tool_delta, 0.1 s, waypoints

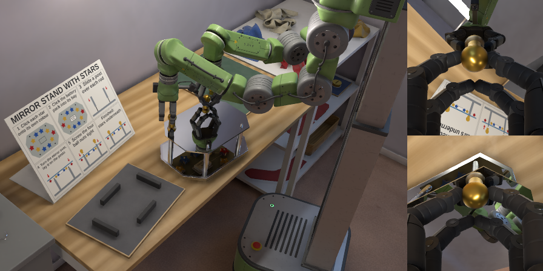R 101 1025 1434, 0 100 0, 93 0 37, 24, tips 18 -20 147, 18 21 147, -18 5 142, -18 -8 142. L -42 1024 1325, 0 100 0, 8 0 -100, 24, tips 19 19 147, 18 -21 147, -18 -7 142, -18 7 142. Base. Camera 1172, 5 64 77, 100 -8 0

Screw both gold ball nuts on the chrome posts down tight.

R508486500501499603485t500512495i500482494m500497498r500503499 L508486499500500596486t500488495i500519493m500503499r500497499 B500500500
